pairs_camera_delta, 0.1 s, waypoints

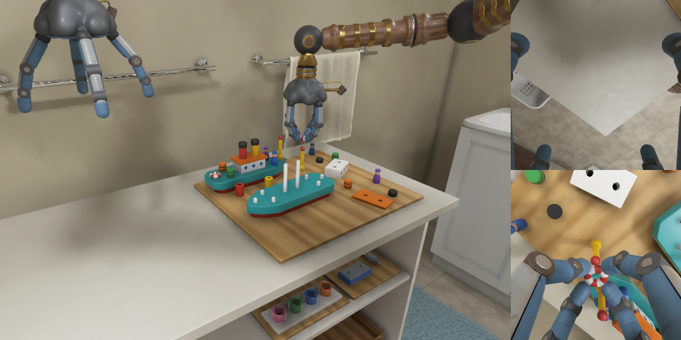R 150 -113 1124, 0 90 43, -77 27 -57, 26, tips 0 -23 178, 23 -1 178, 1 23 178, -23 0 178. L -317 -142 682, 0 91 41, 85 -22 48, 195, tips 0 110 179, 110 0 179, 0 -110 179, -110 0 179. Camera 501, 0 -91 -42

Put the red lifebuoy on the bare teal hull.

R: position x=+26 y=+56 z=-72 rotation rx=-0.6 ry=+3.3 rz=+1.7 grip=-14 thumb thumb_x=+0 thumb_y=+8 thumb_z=-4 index index_x=-11 index_y=+3 index_z=-5 middle middle_x=-2 middle_y=-10 middle_z=-5 ring ring_x=+10 ring_y=-2 ring_z=-5 | L: position x=+0 y=+0 z=+1 rotation rx=+0.0 ry=-0.9 rz=-0.4
